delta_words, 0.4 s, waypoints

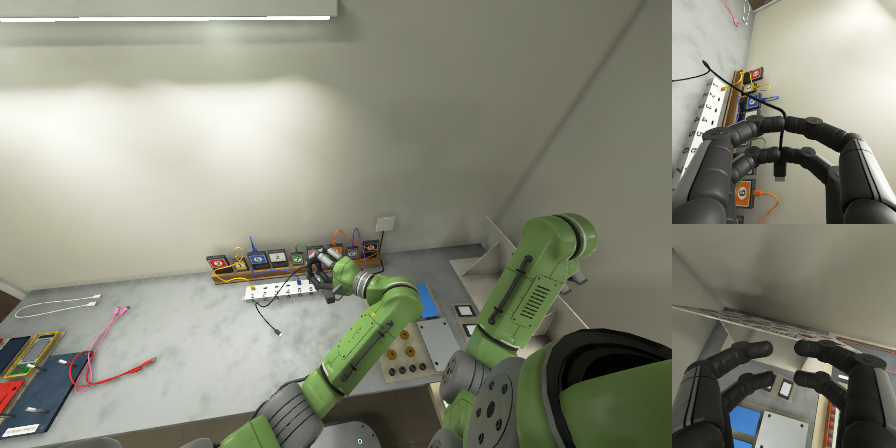R 530 481 328, 59 77 25, 40 -1 -92, 20, tips 19 -18 131, 18 18 131, -18 18 130, -18 -18 131. L -69 499 364, -82 22 54, 0 -93 38, 0, tips 18 6 131, 18 -6 131, -18 -11 130, -18 4 131. Base. Camera 812, 0 69 72, 100 0 0

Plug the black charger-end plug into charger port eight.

R right 0 open 1t500499500i500501500m500499499r500501500 L right 27 down 60 away 32 tipnear 7 cw 13 tipleft 23t500475477i500535463m500535467r500466464 B500500500
